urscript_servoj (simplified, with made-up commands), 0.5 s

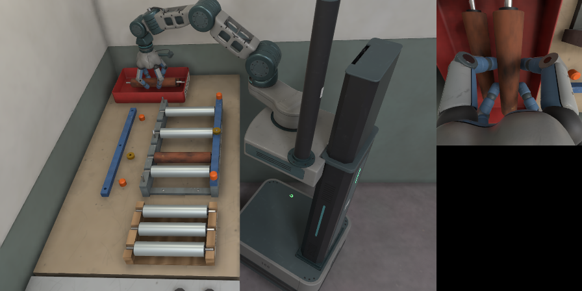R joints 16 -32 48 65 0 67 -63, 696 90 69, 0 0 -100, 20 98 0, 55, tips 0 -38 156, 36 0 157, 0 36 157, -37 0 157. Torso joints 587. Base. Camera -333 914 933, 45 -54 -71, -80 -60 -5
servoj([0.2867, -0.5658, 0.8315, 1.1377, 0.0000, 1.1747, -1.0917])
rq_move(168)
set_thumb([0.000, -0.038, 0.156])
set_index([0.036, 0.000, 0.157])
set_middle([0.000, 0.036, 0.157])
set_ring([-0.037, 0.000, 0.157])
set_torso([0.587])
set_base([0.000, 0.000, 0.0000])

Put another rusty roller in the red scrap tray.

servoj([0.2947, -0.5670, 0.8940, 1.1626, -0.0002, 1.0863, -1.0999])
rq_move(192)
set_thumb([0.000, -0.017, 0.148])
set_index([0.000, 0.001, 0.139])
set_middle([0.000, 0.001, 0.139])
set_ring([-0.001, 0.001, 0.139])
set_base([0.000, 0.000, 0.0001])
